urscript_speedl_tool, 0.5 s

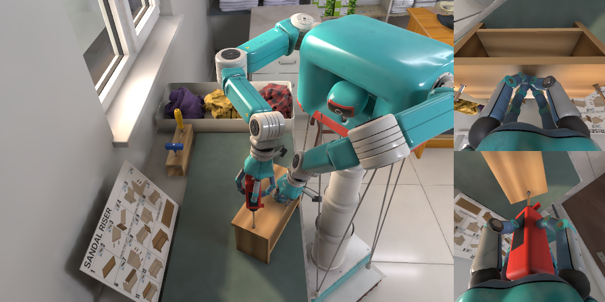R 25 741 626, -17 97 -15, -7 -17 -98, 35, tips 0 -23 122, 23 0 121, 0 26 122, -26 0 122. L 114 897 723, -30 94 18, 20 25 -95, 0, tips 0 3 122, 6 0 122, 0 -4 123, -6 0 123. Base. Camera 1090, -5 68 73, 100 7 0

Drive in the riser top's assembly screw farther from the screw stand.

speedl(in_tool([0.001, -0.001, 0.006, 0.00, 0.00, 0.00]), a=5) # right
rq_move(213) # right
set_thumb([0.000, 0.000, 0.000]) # right
set_index([0.000, 0.000, 0.000]) # right
set_middle([0.000, 0.000, 0.000]) # right
set_ring([0.000, 0.000, 0.000]) # right
speedl(in_tool([0.000, 0.000, 0.000, 0.00, 0.00, 0.00]), a=5) # left
rq_move(255) # left
set_thumb([0.000, 0.000, 0.000]) # left
set_index([0.000, 0.000, 0.000]) # left
set_middle([0.000, 0.000, 0.000]) # left
set_ring([0.000, 0.000, 0.000]) # left
set_base([0.000, 0.000, 0.000])
